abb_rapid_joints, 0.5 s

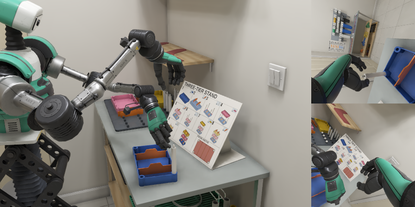R joints 75 50 -44 97 81 -76 -1, 553 -176 398, 12 11 -99, 75 64 16, 29, tips 15 25 124, 21 69 125, 4 69 125, -12 70 122, -28 72 109. L joints 62 4 -65 70 64 -52 -61, 544 -172 163, 52 -13 -85, 24 97 0, 32, tips 15 -23 124, 24 -70 125, 6 -71 125, -10 -40 64, -22 -40 56. Torso joints 325. Base. Camera 380 -1168 694, 12 93 -34, 99 -14 -4
T_ROB_R: MoveAbsJ [74.6,49.7,-44.4,96.7,81.3,-75.9,-0.8], vmax, fine, tool0;
T_ROB_R: g_MoveTo 29.4;
T_ROB_R: Set_thumb [15.1,24.8,124.5];
T_ROB_R: Set_index [20.9,69.0,125.1];
T_ROB_R: Set_middle [4.1,69.4,124.9];
T_ROB_R: Set_ring [-12.4,70.1,121.7];
T_ROB_R: Set_little [-27.5,72.1,109.4];
T_ROB_L: MoveAbsJ [62.1,3.7,-65.2,70.4,64.0,-51.7,-60.8], vmax, fine, tool0;
T_ROB_L: g_MoveTo 31.8;
T_ROB_L: Set_thumb [14.7,-23.4,124.2];
T_ROB_L: Set_index [23.8,-69.9,125.3];
T_ROB_L: Set_middle [6.4,-70.6,125.3];
T_ROB_L: Set_ring [-9.7,-40.4,63.9];
T_ROB_L: Set_little [-21.8,-39.7,56.4];
Set_torso [325.3];
Set_base [0.0,0.0,0.0];

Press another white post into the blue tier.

T_ROB_R: MoveAbsJ [74.7,49.7,-44.4,96.7,81.3,-75.9,-0.9], vmax, fine, tool0;
T_ROB_R: g_MoveTo 29.8;
T_ROB_R: Set_thumb [15.1,24.9,124.5];
T_ROB_R: Set_index [20.9,69.0,125.5];
T_ROB_R: Set_middle [4.1,69.0,125.4];
T_ROB_R: Set_ring [-12.4,70.0,121.7];
T_ROB_R: Set_little [-27.4,72.0,109.4];
T_ROB_L: MoveAbsJ [57.2,23.1,-63.9,97.7,54.3,-55.8,-41.4], vmax, fine, tool0;
T_ROB_L: g_MoveTo 32.2;
T_ROB_L: Set_thumb [14.1,-23.6,124.2];
T_ROB_L: Set_index [23.8,-70.0,125.3];
T_ROB_L: Set_middle [6.6,-70.3,125.2];
T_ROB_L: Set_ring [-9.7,-40.1,65.3];
T_ROB_L: Set_little [-20.8,-39.5,58.8];
Set_base [0.2,0.1,0.0];
